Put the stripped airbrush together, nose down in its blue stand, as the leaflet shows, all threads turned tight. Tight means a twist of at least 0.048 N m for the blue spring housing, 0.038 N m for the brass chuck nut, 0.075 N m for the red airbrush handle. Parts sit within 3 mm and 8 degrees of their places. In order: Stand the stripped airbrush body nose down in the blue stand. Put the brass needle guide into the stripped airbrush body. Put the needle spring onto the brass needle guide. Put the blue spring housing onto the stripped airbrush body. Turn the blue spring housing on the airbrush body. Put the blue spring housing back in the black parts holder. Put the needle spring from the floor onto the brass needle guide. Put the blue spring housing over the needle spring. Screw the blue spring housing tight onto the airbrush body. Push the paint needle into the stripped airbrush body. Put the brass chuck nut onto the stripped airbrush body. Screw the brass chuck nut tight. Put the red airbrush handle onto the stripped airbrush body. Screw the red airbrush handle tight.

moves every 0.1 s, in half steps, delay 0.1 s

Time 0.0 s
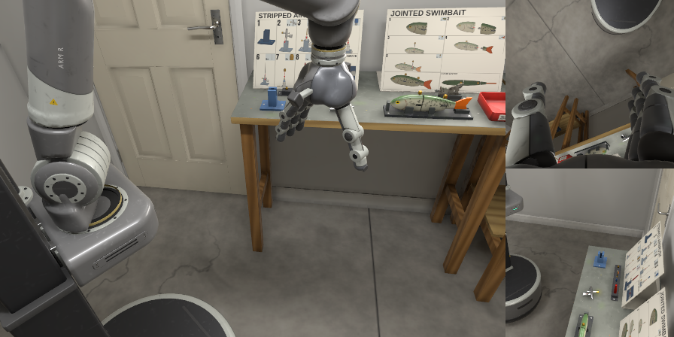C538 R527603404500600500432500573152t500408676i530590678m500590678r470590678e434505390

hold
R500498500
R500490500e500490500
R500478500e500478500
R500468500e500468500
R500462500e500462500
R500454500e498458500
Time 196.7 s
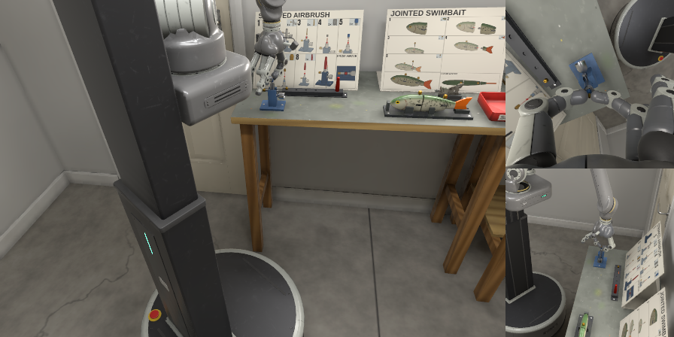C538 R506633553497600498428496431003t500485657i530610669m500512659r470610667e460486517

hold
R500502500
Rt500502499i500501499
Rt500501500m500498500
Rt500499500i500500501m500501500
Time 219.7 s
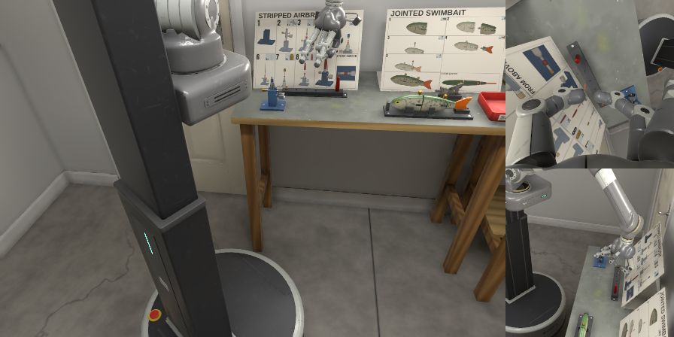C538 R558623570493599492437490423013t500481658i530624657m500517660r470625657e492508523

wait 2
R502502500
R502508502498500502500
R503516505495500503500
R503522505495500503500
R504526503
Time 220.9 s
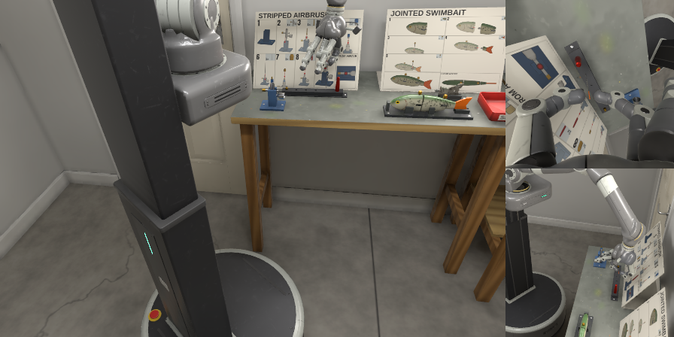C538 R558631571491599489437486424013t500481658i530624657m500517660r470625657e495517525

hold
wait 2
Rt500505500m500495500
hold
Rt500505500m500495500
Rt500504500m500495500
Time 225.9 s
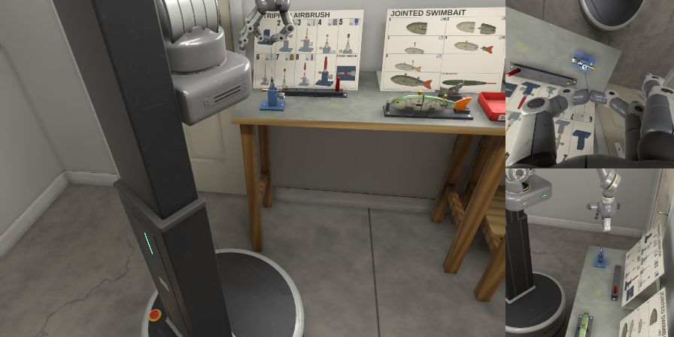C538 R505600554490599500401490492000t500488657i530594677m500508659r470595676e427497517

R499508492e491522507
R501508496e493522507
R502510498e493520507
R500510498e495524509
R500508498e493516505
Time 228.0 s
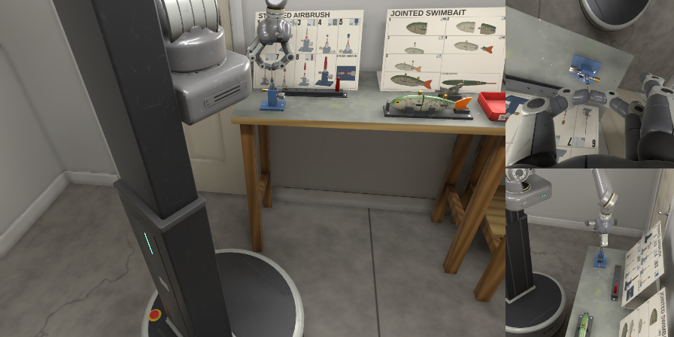C538 R506625553490599500401490492000t500488657i530594677m500508659r470595676e426518526

R500512500
R500508500
R500504500
hold
hold
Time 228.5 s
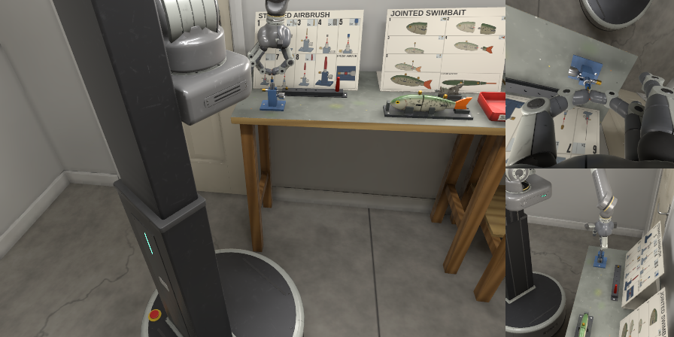C538 R506628554490599500401490492000t500488657i530594677m500508659r470595676e426521526

Rt500502499m500496498
Rt500501500m500499500
Rt500499500m500501500
Rt500498500m500502500
Rt500496500m500503500
Rt500495500m500504500
Rt500494500i500515492m500507500r500514493
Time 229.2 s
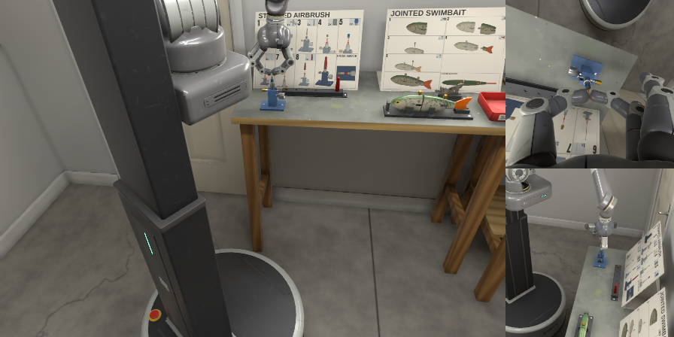C538 R505628554490599500401490492001t500486658i530594677m500511660r470595676e426521526

Rt500496500i500520489r500520489
Ri500523485r500520488
Ri500516489r500515489
Ri500511492r500510492
Ri500506495r500507494
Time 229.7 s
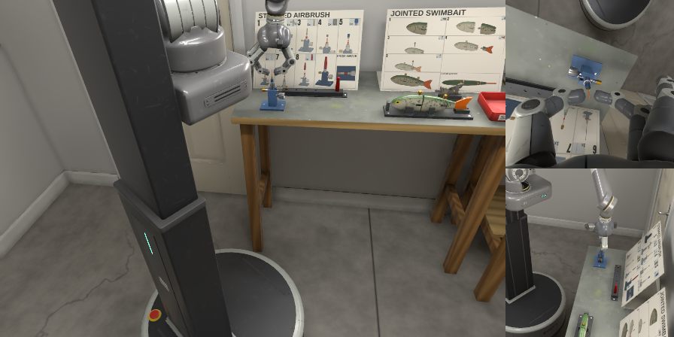C538 R505628554490599500401490492013t500481657i530618662m500517660r470617663e426521526

hold
Ri500503498
Rr500501499
Ri500502498r500501499
R500494498
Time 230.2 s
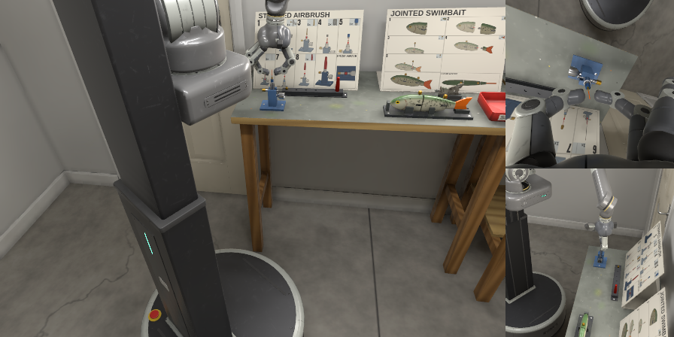C538 R505628554490599500401490492014t500480657i530623658m500517660r470624658e426521526

R500484500500498500500
R502474502500494500500
R503468505500486500500t500498500m500502500
R508466513500464500500
R515468523500442498500
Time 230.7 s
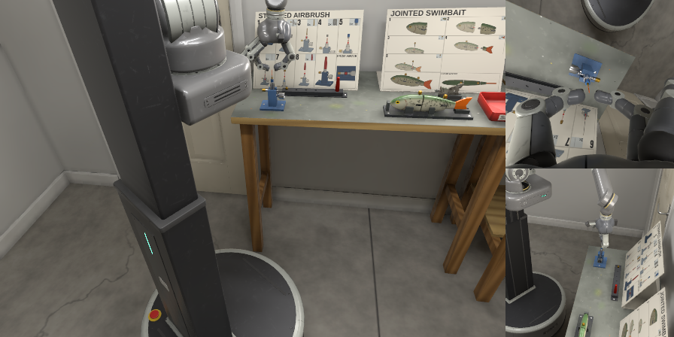C538 R506623554490599500401490486014t500480657i530625657m500518660r470624657e426517525

R520472529500424498500
R521480534500412498500e535468499
R521488534502410498500e532476501
R521496534502412498500
R523518534502410498500
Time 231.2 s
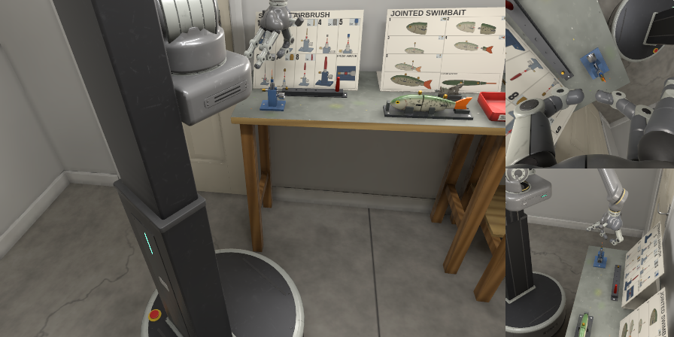C538 R511617562494600494436492423018t500478658i530625657m500519660r470625657e435508525

R523544534504408499500
R521566534504410499500
R519580531504412499500
R519588531504414499500
R520586529504418501500e546540517
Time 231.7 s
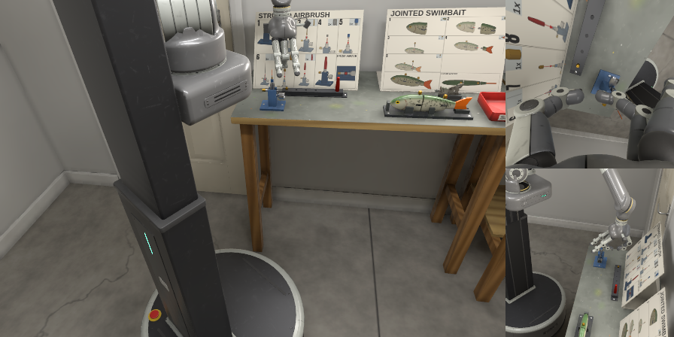C538 R517630571500600494518494402018t500478658i530625657m500519660r470625657e447510528

R517574523504434501500e538536514
R512558516504452501500e531526509
R505536507504474501500e517516505
R502520500502490500500
R500508500
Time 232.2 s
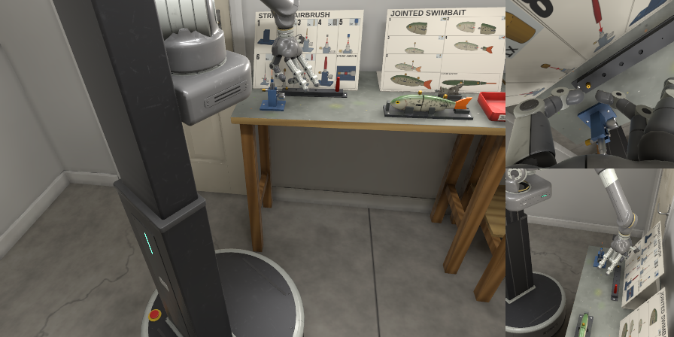C538 R521648577502600496568496427018t500478658i530624657m500519660r470625657e457519532

R500504500
hold
hold
hold
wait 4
R500504500
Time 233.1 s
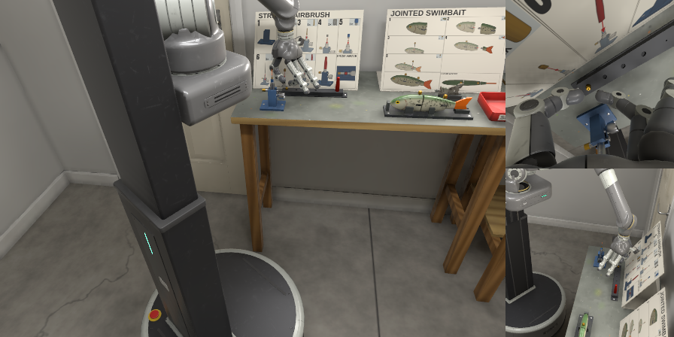C538 R521649577502600497568496427018t500478658i530624657m500519660r470625657e457519532

R500508500
R500516500
R500520500
R500520498
R500516498
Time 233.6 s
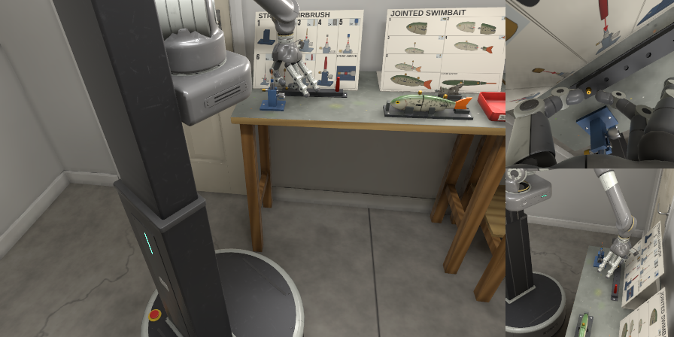C538 R521653577502600497568496427018t500478658i530624657m500519660r470625657e458522533

R500510500
hold
hold
Rt500505500m500496500
Rt500506500m500495500
Rm500495500
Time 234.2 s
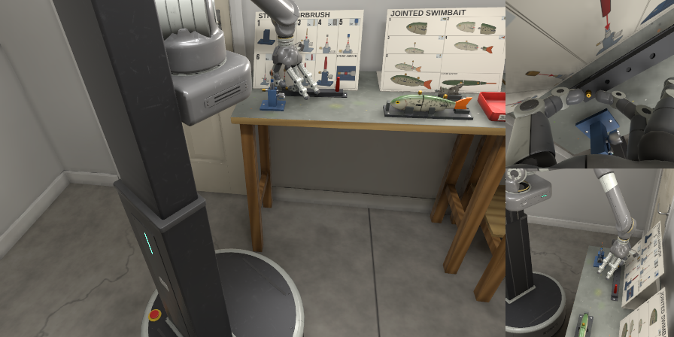C538 R521654577502600497568496427016t500479658i530624657m500519660r470625657e458523533

Rt500504500m500495500
Rt500503500m500495500
Rt500498500m500495500
Rt500499500m500499500
Rt500501499i500498502m500497498r500498502
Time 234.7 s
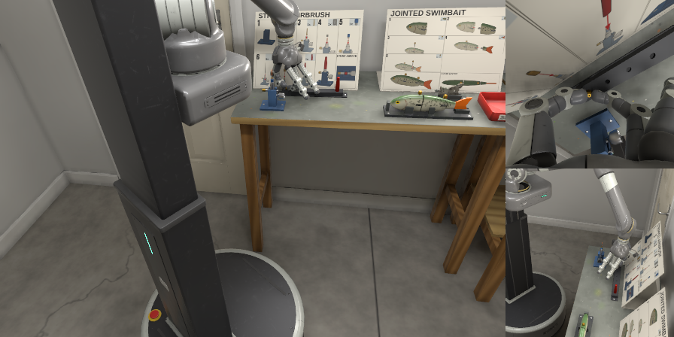C538 R521654577502600497568496427005t500484658i530625657m500512661r470625657e458523533

Rt500503498i500494505m500497497r500493506
Rt500504498i500493506m500496497r500493506
Ri500493506m500497499r500492506
Ri500493505m500496499r500492506
Rt500504498i500494504r500492506
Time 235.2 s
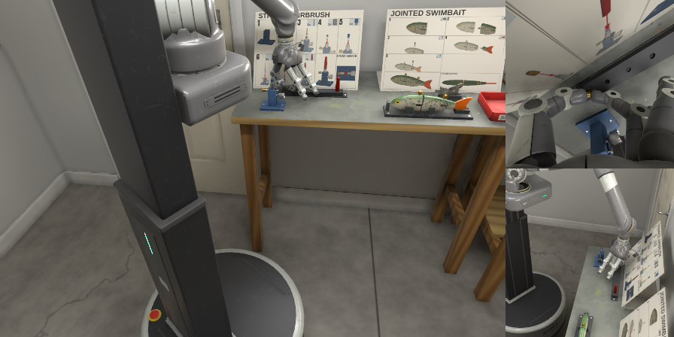C538 R521654577502600497568496427003t500484657i530618663m500511659r470617663e458523533

Ri500495504m500495498r500492505
R500498500t500505498i500492505m500494497r500492505
R500494500500498500500i500492505r500492505
R498482498500492500500i500495503m500493497r500492505
R499470496500482500500i500494503r500493504
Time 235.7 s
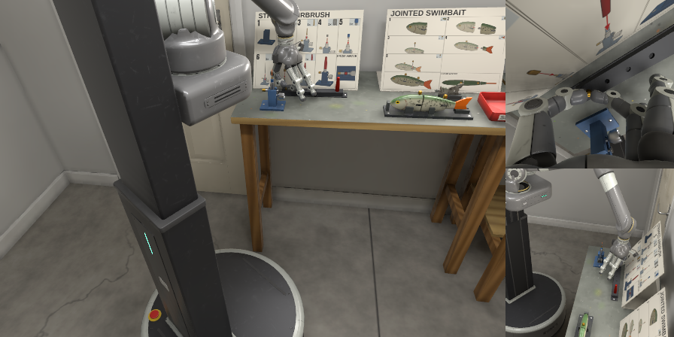C538 R521654577502600497569496427003t500484658i530606671m500511660r470605671e458523533

R495462493500460500500
R494456489500438500500t500505497i500495503
R494454487500420500500i500495503r500498501
R490454484500410500500
R490456484500410500500
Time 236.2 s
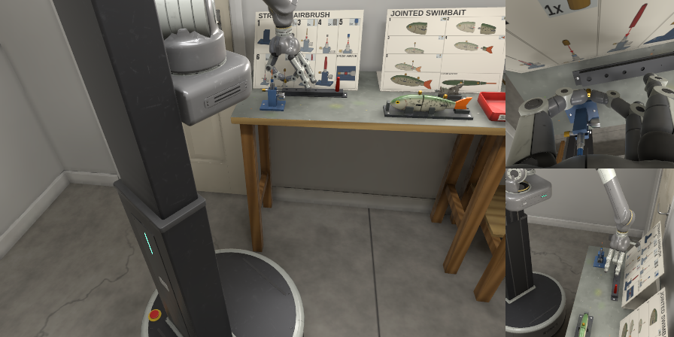C538 R520643575503600499594496466003t500484658i530600674m500511660r470598675e460509529

R490458486498412500500
R492458485498408500500e525444470
R493456483498404502500e530444466
R491456482498404502500
R490456484500406500500
